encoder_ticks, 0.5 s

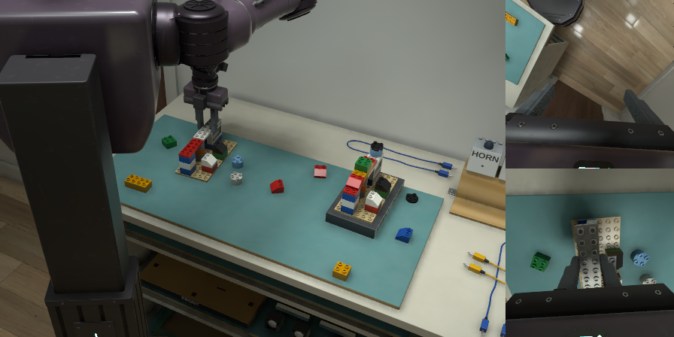R joints 87 42 -118 96 -61 -5 -10, 459 -216 92, 0 0 -100, -45 -90 0, 31. L joints -12 138 20 106 -75 44 126, 432 353 455, 0 0 -100, 0 100 0, 110. Torso joints 838. Base. Camera -922 -262 991, 80 -5 -60, -5 -100 1
3043,2523,705,3136,1358,1991,1929,31,1911,3615,2274,3259,1191,2554,3487,110,838,0,0,2048

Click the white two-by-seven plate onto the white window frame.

3024,2517,700,3117,1376,1988,1918,0,1905,3619,2276,3254,1192,2556,3486,110,838,0,0,2048
